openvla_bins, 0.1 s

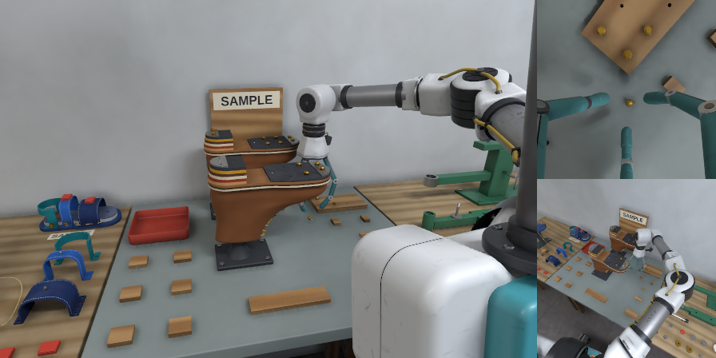R 119 71 977, 0 93 38, 39 35 -85, 50, tips 0 -32 199, 27 16 199, -27 16 199. Base. Camera 485, 0 -93 -38

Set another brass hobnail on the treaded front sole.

127 130 129 128 113 122 73 128 128 128 128 128 128 128 128 128 128 128 128
